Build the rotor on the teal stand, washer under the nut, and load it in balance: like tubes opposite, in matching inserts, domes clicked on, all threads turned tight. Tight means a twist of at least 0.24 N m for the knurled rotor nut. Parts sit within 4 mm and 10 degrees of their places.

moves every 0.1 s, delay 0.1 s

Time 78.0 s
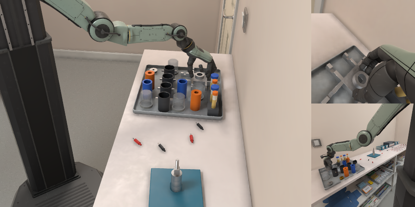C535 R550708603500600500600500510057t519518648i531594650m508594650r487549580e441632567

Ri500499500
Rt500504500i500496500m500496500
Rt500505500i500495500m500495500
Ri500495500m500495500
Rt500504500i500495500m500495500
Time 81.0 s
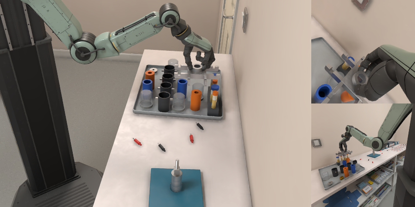C535 R538669549501600501599499513032t519529648i531581650m507580649r487551568e427645541

R489498446
R489498446
R488498446500499500500
R487498446
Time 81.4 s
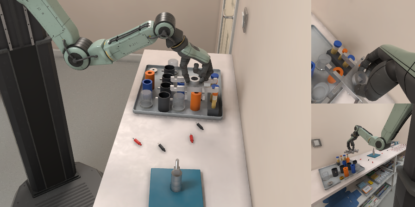C535 R533670525500600500599500514032t519529648i531581650m507580649r487551568e425645532

R487498446
R488498446499499500500
R489498446
R489498447
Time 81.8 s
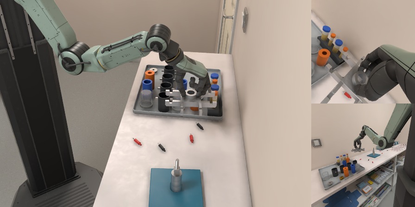C535 R527670504501600500599499516032t519529648i531581650m507580649r487551568e424645525

R488498447
R488498446500499500500
R488498446
R487498446
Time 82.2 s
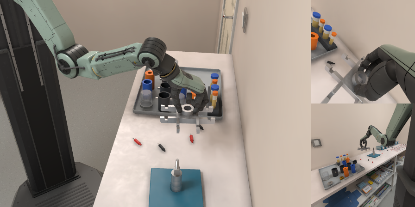C535 R522670480500600500599499517032t519529648i531581650m507580649r487551568e425641514

R488497447499499500500
R488497447
R488498447
R489498450500500500500
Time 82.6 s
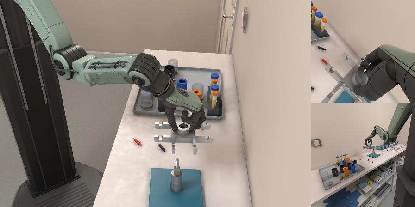C535 R517670456500600500598500518032t519529648i531581650m507580649r487551568e425635501

R490497456500499500500
R492499468t504534489i497480494m501486495r499501500
R495503482
R498503494
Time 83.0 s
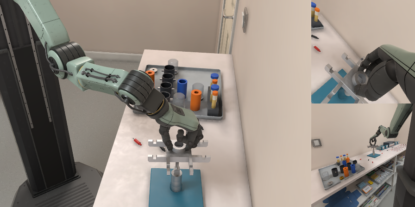C535 R512671436500600501598499519032t519529648i532581650m508580649r486551567e426626488

hold
hold
hold
R499502499498503499500
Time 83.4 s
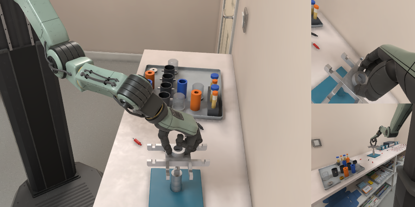C535 R512672436500600500598500519032t519529648i532581650m508580650r486552568e426626488

R499507499497505499500
R499512500
R500514500
R499518500500501500500t505534489
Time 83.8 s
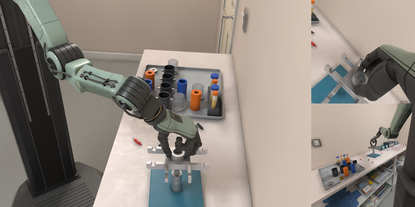C535 R512676435501600498599499515032t519529648i532581650m508580650r486552568e425629490

R499519500
R500516500
R500511501
R499510501
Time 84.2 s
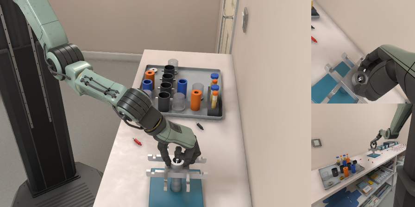C535 R512684435501600498599499514032t520529649i532581650m508580650r486552568e424629491

R499510500
R500505500
hold
hold
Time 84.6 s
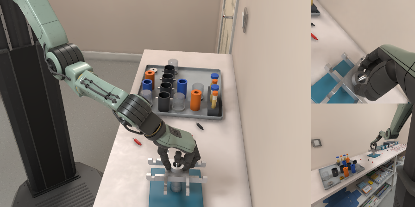C535 R512688435501600498599499514032t520529649i532581650m508580649r486552568e424629491

R500498500
hold
hold
hold
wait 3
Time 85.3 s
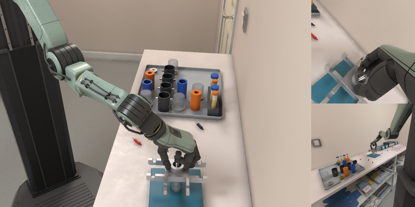C535 R512688435501600498599499514032t520529649i532581650m508580649r486552568e424629491

hold
R500500500t503524493i497485496m500490497
R499501500t501507499i499496499m500497499
R499502501t500499500i500501500m500501500
hold
Ri500501500m500501500
Rt500499500m500501500
Rt500497500i500503500m500503500
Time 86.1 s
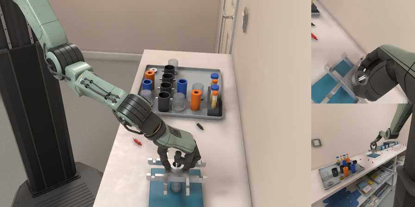C535 R512688435501600498599499514036t520527649i532584650m508582650r486552568e424629491

Rt500493500i499507500m500508500r500498504
R500502500t500490500i499511500m500510500r501497507
Rt499491500i499510499m500507500r501497508
Rt499496500i499508499r500499507
